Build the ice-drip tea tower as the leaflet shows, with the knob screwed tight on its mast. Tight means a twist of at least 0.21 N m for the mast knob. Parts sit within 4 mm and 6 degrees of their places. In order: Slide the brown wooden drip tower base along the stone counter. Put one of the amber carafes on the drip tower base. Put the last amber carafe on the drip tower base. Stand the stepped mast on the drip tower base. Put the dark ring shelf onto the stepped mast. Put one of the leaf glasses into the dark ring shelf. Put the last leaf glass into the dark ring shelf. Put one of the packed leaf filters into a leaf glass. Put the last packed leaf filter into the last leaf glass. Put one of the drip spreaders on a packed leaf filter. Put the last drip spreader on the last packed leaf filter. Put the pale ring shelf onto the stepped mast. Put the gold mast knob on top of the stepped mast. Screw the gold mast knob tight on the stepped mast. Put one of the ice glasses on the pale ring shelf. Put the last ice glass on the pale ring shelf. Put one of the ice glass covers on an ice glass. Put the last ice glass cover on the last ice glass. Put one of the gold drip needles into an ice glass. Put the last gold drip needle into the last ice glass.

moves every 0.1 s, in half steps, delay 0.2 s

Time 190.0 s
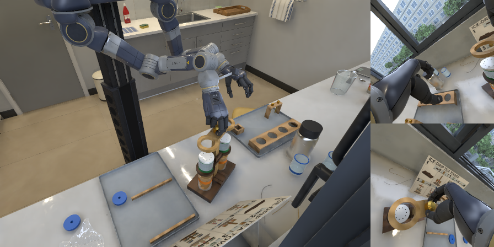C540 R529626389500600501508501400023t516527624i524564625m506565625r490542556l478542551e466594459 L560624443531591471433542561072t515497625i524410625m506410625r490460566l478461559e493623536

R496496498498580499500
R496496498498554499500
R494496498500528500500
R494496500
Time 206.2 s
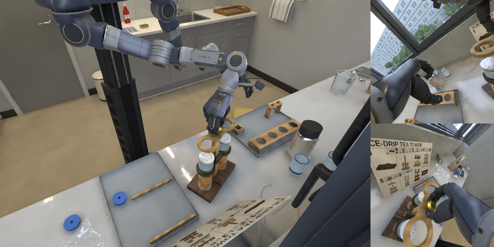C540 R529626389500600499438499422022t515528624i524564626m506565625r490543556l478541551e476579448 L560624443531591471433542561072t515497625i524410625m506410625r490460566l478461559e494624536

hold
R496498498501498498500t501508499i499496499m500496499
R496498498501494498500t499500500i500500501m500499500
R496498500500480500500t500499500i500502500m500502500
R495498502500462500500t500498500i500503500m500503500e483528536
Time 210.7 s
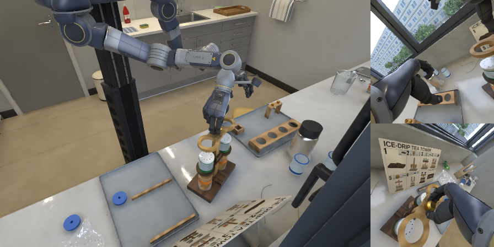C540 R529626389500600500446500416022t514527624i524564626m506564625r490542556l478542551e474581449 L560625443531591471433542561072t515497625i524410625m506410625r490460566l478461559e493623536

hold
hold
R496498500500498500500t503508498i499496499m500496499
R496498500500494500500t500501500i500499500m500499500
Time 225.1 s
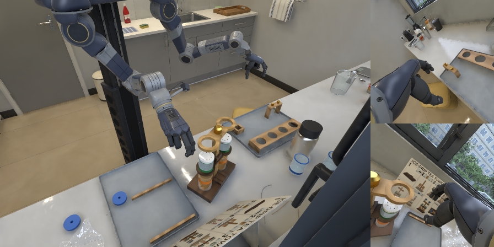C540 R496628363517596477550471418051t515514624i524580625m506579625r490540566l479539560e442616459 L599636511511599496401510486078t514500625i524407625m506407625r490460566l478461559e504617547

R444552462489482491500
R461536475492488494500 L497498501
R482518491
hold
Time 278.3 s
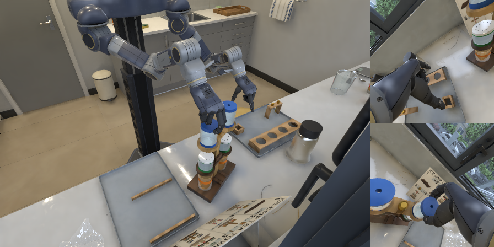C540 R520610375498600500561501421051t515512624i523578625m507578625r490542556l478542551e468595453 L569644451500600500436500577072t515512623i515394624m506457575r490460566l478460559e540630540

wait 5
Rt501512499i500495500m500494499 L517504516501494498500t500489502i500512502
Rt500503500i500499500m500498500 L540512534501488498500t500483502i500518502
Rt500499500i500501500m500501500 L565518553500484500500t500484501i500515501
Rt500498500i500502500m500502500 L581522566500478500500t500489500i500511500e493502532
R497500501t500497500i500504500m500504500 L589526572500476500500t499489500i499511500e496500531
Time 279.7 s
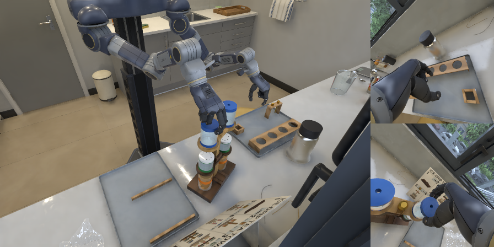C540 R520607375498600500561502421066t515505624i524586626m507586625r490542557l478541552e469593453 L599653474499600500418499557026t515482625i515425626m506457575r490460566l478460559e538631550

R420474480500502500500l500500503 L592526575501474498500t500498500e516484509
R395506487501504498500r500500504l500500503 L593526573499474497500t500497499i500506499m500500499e521482507
R386536503r500500502 L593524573499474497500t500498500i500501500m500499500
R398564523500502500500r500500502 L589522572501476498500
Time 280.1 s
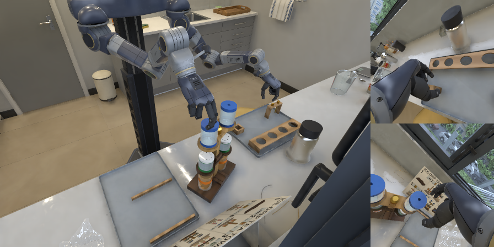C540 R505602373498600500560501420072t515503624i524590625m507590625r490540563l478540557e467595451 L620659490499600500408499540020t515478625i515429625m506457574r490460566l478460559e541628553

R414582540500502500500r500500502l501500501 L583522567501478498500
R425592551502502501500 L565518553501482498500
R430596553502502501500r500500501e460584559 L542510535501488498500
R431598552500502500500l500499501e452582564 L520502515499494497500
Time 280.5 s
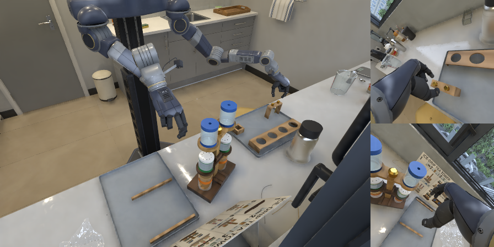C540 R486619380499600500558500419072t515503624i524590625m507590625r490541566l479540559e461614460 L639664504499600500403499524020t515477625i515429626m506456574r490460566l478460559e547622552

R429598551500502500500e437580563 L503498503
R428598553e424576564
R431596552503502499500
R436594551
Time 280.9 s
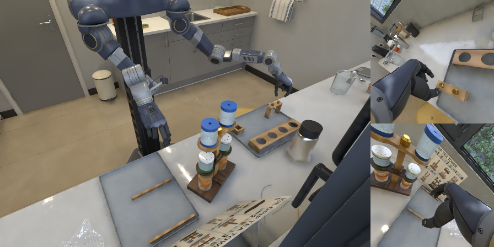C540 R471640392499600499557500418072t515503624i524590625m507590625r490540566l478539559e447632475 L642665506500600500402500522020t515477625i515429626m506456574r490460566l478460559e548621551

R440586546500502500500
R451566536
R464546524500502500500
R479524513
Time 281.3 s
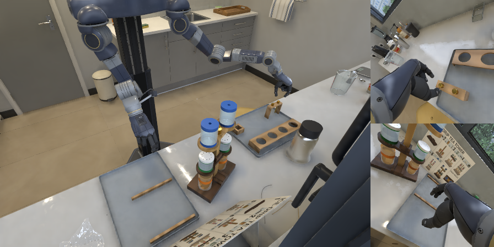C540 R459658402500600499556500417072t515503624i524590625m507590625r490540566l478539559e422645486 L642665506500600500402500522020t515477625i515429626m506456574r490460566l478460559e548621551

hold
hold
hold
R497500501
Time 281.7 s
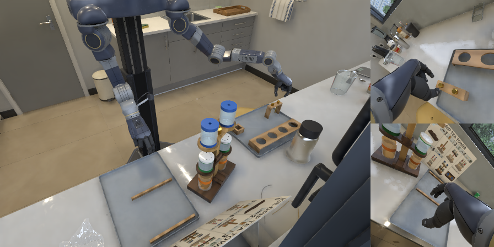C540 R457662403500600499556500417072t515503624i524590625m507590625r490540566l478539559e415646487 L642665506500600500402500522020t515477625i515429626m506456574r490460566l478460559e548621551

hold
L496496500
L494496498
hold
hold
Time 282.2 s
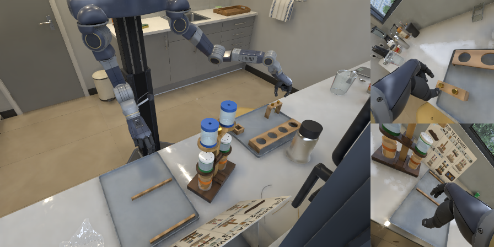C540 R457662403500600500556500417072t515503624i524590625m507590625r490540566l478539559e416646487 L642665506500600500402500522020t515477625i515429626m506456574r490460566l478460559e548621551

hold
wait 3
L498512504
L498528506
L498534504
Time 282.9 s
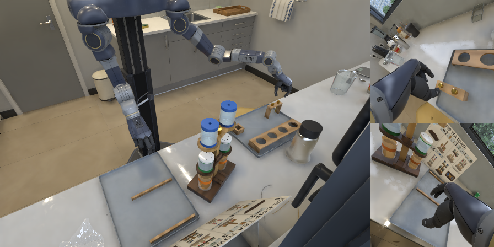C540 R457662403500600500556500417072t515503624i524590625m507590625r490540566l478539559e416646487 L641665506500600500402500522020t515477625i515429626m506456574r490460566l478460559e548621551

L497534501t500495500i500505500
L498530499t500494500i500506500
L497526501t500494500i500506500
L497516501t500495500i500506500
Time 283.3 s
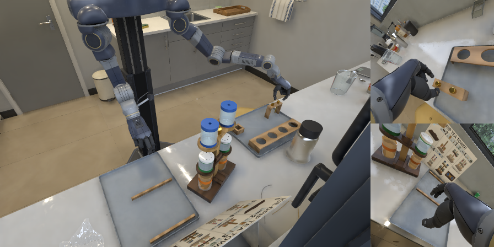C540 R457662403500600500556500417072t515503624i524590625m507590625r490540566l478539559e416646487 L642673506500600500402500522016t515475625i515431626m506456574r490460566l478460559e547623549

Lt500495500i500506500
Lt500495500i501507500
Lt500494500i501507500
Lt500498499i500503499
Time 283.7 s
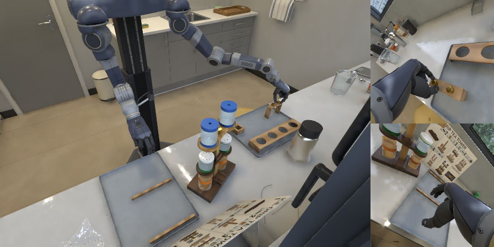C540 R457662403500600500556500417072t515503624i524590625m507590625r490540566l478539559e416646487 L642676506500600500402500522006t515468625i516439626m506456575r490460566l478460559e546623549

Lt500494497i501507497m500500499r500500499
Lt501489496i502511496m500500497r500500497l501500497
hold
L496494500m500500497r500500497
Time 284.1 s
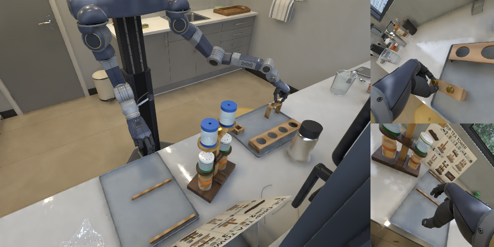C540 R457662403500600500556500417072t515503624i524590625m507590625r490540566l478539559e416646487 L642676506500600500402500522004t515467624i516441626m506456574r490460565l478460559e546623549

L496476500m500500497r500500497l501500498e508492508
L497456501m500500497l500500498
L497446501500500500500m500500497r500500497l500500498
L497446501m500500497l500500498
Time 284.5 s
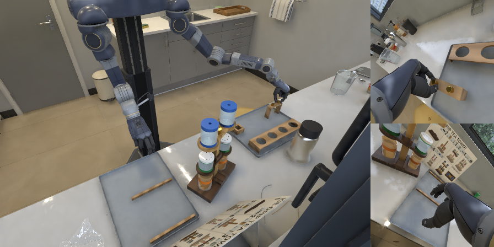C540 R457662403500600500556500417072t515503624i524590625m507590625r490540566l478539559e416646487 L642673506500600500402500522003t515467624i516441626m506456570r490460561l479460555e547622551

L497446501m500500497r500499497l500499498
L497448501
L497448501m500500497l500499498
L493446495r500499499
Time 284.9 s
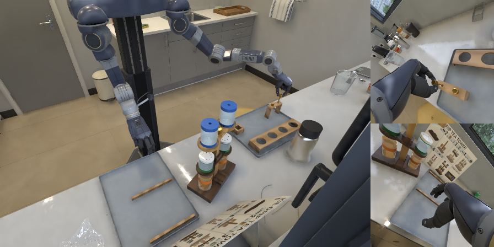C540 R457662403500600500556500417072t515503624i524590625m507590625r490540566l478539559e416646487 L641662506500600500402500522003t515467624i516441626m506456566r490459558l479460553e548620552

L470444473500508500500
L447442446502516501500e502498501
L428438427502520501500m500499499r499499499l500499500e503498497
L419434419499522502500e505498489
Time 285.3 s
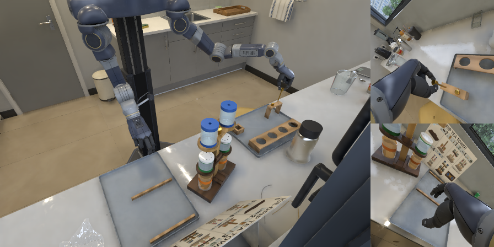C540 R457662403500600500556500417072t515503624i524590625m507590625r490540566l478539559e416646487 L638650502500600500403500526003t515467624i516441626m507456564r490458557l478459551e549619552

L415436413499522502500e508494482
L417436414500522500500e513488475
L417434414500522500500e517484468
L415434413499524502500e522478463
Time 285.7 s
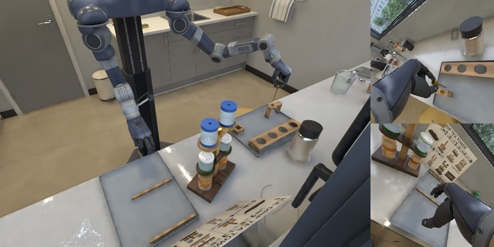C540 R457662403500600500556500417072t515503624i524590625m507590625r490540566l478539559e416646487 L620637484500600500409500541004t515467624i516441626m507455563r490458556l478458551e551618549

L415434413499524502500e525474456
L417434414499522502500e525468450
L416436415499522502500e523464445
L416434415500524500500e521460439
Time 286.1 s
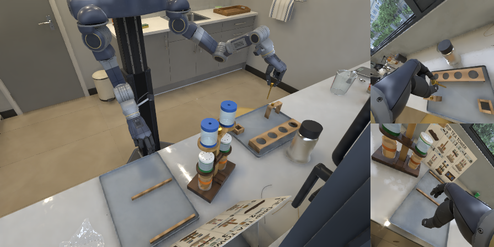C540 R457662403500600500556500417072t515503624i524590625m507590625r490540566l478539559e416646487 L602623466500600500417500556004t515467624i516441626m507455563r490458556l478458551e555612540

L416434415500522500500t502490497e518456431
L416434415500522500500e513452427
L416436415499522502500e506450422
L416436415499522502500e501448420
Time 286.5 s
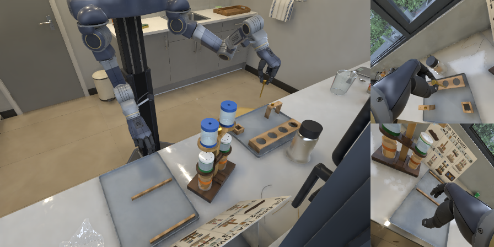C540 R457662403500600500556500417072t515503624i524590625m507590625r490540566l478539559e416646487 L584609447500600500428500569004t516467624i516441626m507455563r490458556l478458551e559603526

L418436416500522500500e493444417
L418434416498524499500e486440418
L416434415498524499500
L416438415498522499500
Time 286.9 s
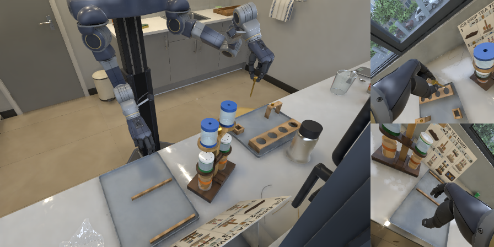C540 R457662403500600500556500417072t515503624i524590625m507590625r490540566l478539559e416646487 L566595428499600500441499581004t516467624i516441626m507455563r490458556l478458551e558590508

L417444418500522500500
L422450422500520500500
L437466437497516501500
L455482458497512501500
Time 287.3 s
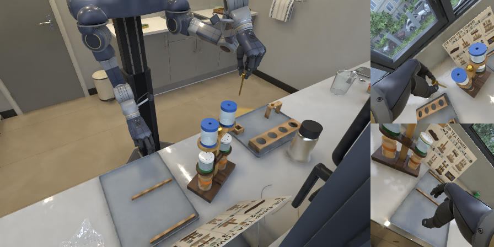C540 R457662403500600500556500417072t515503624i524590625m507590625r490540566l478539559e415646487 L548582410500600501456499590004t516467624i516441626m507455563r490458556l478458551e549578491

L478492480
hold
hold
hold
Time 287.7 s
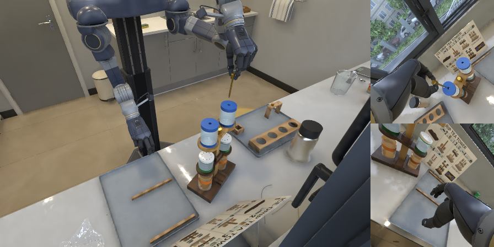C540 R457662403500600500556500417072t515503624i524590625m507590625r490540566l478539559e415646487 L540578401499600500462499593004t516467624i516441626m507455563r490458556l478458551e544575486

hold
hold
L498500504
L498502504
hold
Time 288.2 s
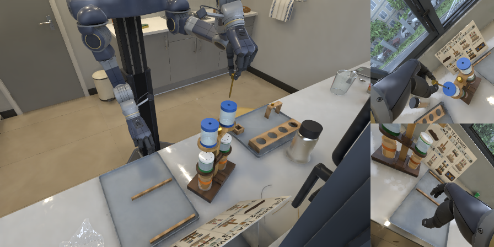C540 R457662403500600500556500417072t515503624i524590625m507590625r490540566l478539559e416646487 L540579401499600500462500592004t516467624i516441626m507455563r490458556l478458551e545575486

hold
L499498502
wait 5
L498510504e507504509
L499522502499500497500e507514509
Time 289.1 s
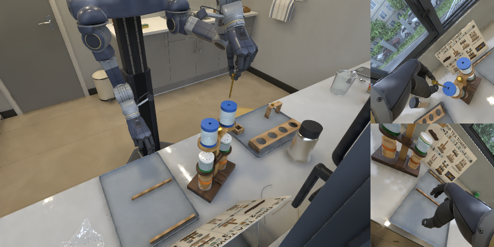C540 R457662403500600500556500417072t515503624i524590625m507590625r490540566l478539559e416646487 L540579401499600500462500592004t516467624i516441626m507455563r490458556l478458551e545575486

L501526503
L501526503
L499524502
L499520502
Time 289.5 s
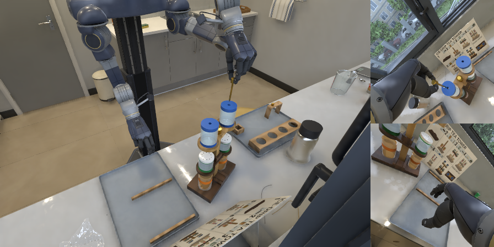C540 R457662403500600500556500417072t515503624i524590625m507590625r490540566l478539559e415646487 L540584401500600499462501592004t516467624i516441626m507455563r490458556l478458551e546579488

L499510502
hold
hold
L497518503
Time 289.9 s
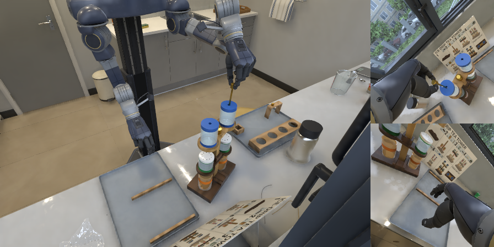C540 R457662403500600500556500417072t515503624i524590625m507590625r490540566l478539559e415646487 L541587401500600499462501592004t516467624i516441626m507455563r490458556l478458551e546581488

L497538503
L498550504
L498550506
L496548505
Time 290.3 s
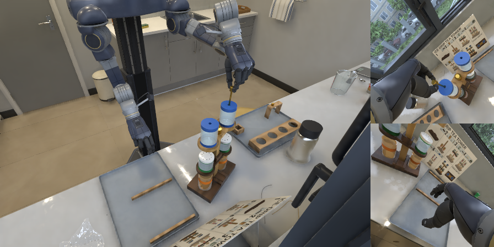C540 R457662403500600500556500417072t515503624i524590625m507590625r490540566l478539559e415646487 L540593401500600499462501592004t516467624i516441626m507455563r490458556l478458551e546586490

L497544503e502526512
L497534503e504518512
L496522505
hold
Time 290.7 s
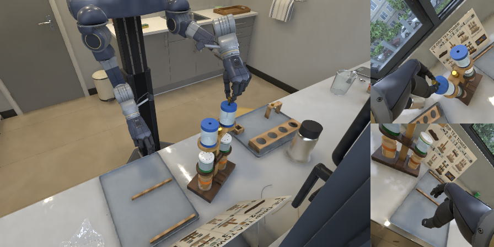C540 R457662403500600500556500417072t515503624i524590625m507590625r490540566l478539559e415646487 L540603402500600499462501592004t516467624i516441626m507455563r490458556l478458551e547592492

L499502502
hold
hold
Lt502493498i501508497
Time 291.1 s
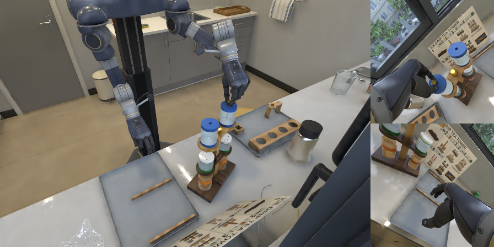C540 R457662403500600500556500417072t515503624i524590625m507590625r490540566l478539559e416646487 L540606402500600499462501592004t516467624i516441626m507455563r490458556l478458551e547593493

Lt500498499i500503499
Lt500501500i500499500
Lt500501500i500497500
Lt500502500i500496500
L499494502t500504500i500495500
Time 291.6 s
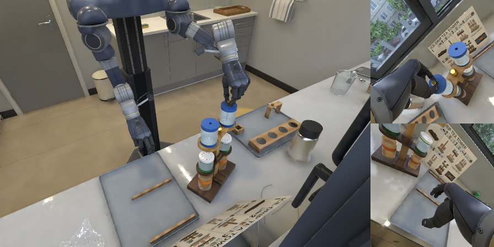C540 R457662403500600500556500417072t515503624i524590625m507590625r490540566l478539559e416646487 L540606402500600499462501592006t516469624i516441626m507455563r490458556l478458551e547593493

L499470502t499509500i499489500m500502503r500500503l501502503
L503452508500498500500t499506500i499492500m500501504r500501504l500501503
L528474531500494500500t499503500i499496500m500502508r500502507l500502505
L560508559500488500500t500502500i500498500m500501507l500501503
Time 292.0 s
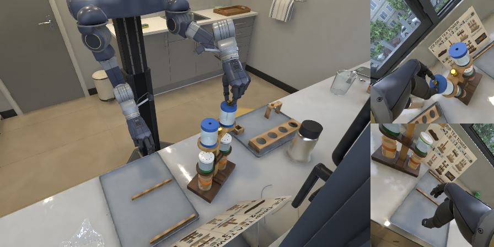C540 R457662403500600500556500417072t515503624i524590625m507590625r490540566l478539559e416646487 L540602402500600499462501592016t516475624i516432625m507456565r490458558l478459553e547590492

L585528578500484500500i500499500m500500506r500499503
L594534587500484500500m500500502r500500502l501500502e534538579
L595538589500482500500m500499502r500500502e528538583
L593538588500482500500e519538579
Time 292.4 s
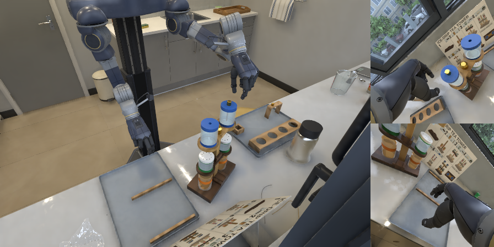C540 R457662403500600500556500417072t515503624i524590625m507590625r490540566l478539559e416646487 L555604415500600499453501588019t515477624i515429625m507457573r490459564l478460557e554597505

L590542587500482500500l500500502e509540577
L585548587500482500500e502540574
L580554589502482501500e495542574
L577558590503482499500e488542571
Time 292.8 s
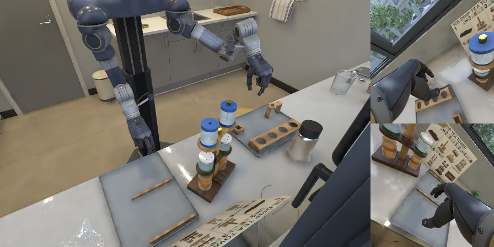C540 R457662403500600500556500417072t515503624i524590625m507590625r490540566l478539559e416646487 L576613434500600499441501581020t515478624i515429625m507456574r490459565l478461559e557606523

L573564591501482498500e481544568
L569568589500482500500
L567570588500482500500
L567568588501482498500
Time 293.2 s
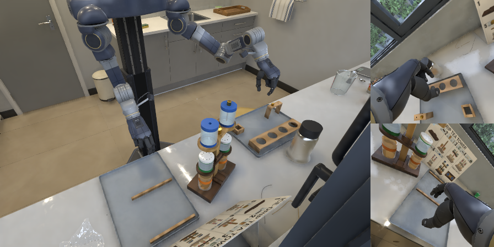C540 R457662403500600500556500417072t515503624i524590625m507590625r490540566l478539559e416646487 L593627453500600499431501572020t515478624i515429625m507456574r490459566l478461560e553616539

L567568590501482498500
L567570590500482500500e474522541
L567570588500482500500e479514535
L567568588501482498500e480512527
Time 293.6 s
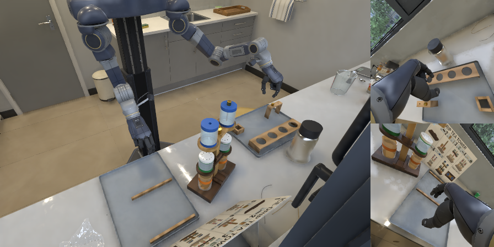C540 R457662403500600500556500417072t515503624i524590625m507590625r490540566l478539559e416646487 L609643473500600499422500562020t515478624i515429625m507456574r490459566l478461560e546623549

L564568587501482498500e485510520
L559564583500484500500
L547548565500488500500
L532532543501492498500
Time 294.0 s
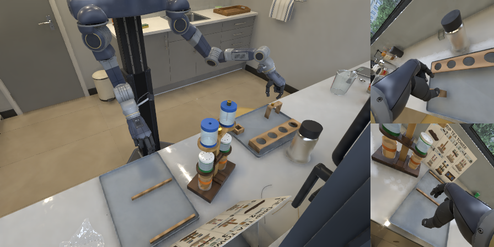C540 R457662403500600500556500417072t515503624i524590625m507590625r490540566l478539559e416646487 L624659492500600500414500551020t515478624i515429625m507456574r490459566l478461560e543625554

L515514521501494498500
L503502508
L497496501501500498500
hold
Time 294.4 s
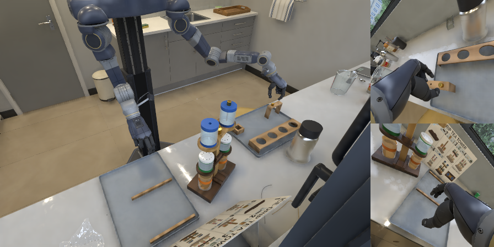C540 R457662403500600500556500417072t515503624i524590625m507590625r490540566l478539559e416646487 L631665500499600500411500546020t515478624i515429625m507456574r490459566l478461560e543625554

hold
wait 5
L496496498
hold
hold
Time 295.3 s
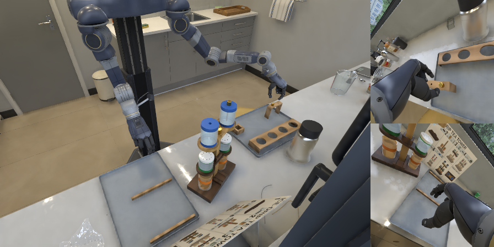C540 R457662403500600500556500417072t515503624i524590625m507590625r490540566l478539559e416646487 L631665500500600500411500546020t515478624i515429625m507456574r490459566l478461560e543625554

hold
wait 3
L497514501
L497528501
L496534500
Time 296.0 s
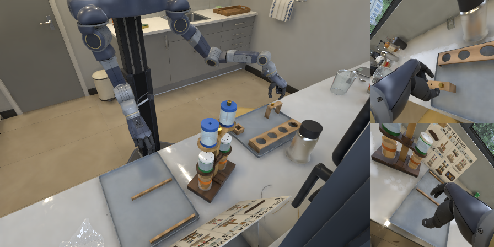C540 R457662403500600500556500417072t515503624i524590625m507590625r490540566l478539559e416646487 L631666500500600500411500546020t515478624i515429625m507456574r490459566l478461560e543626554

L496534498t500496500i500504500
L497532501t500495500i500505500
L497526501i500505500
L497516501t500496500i500505500
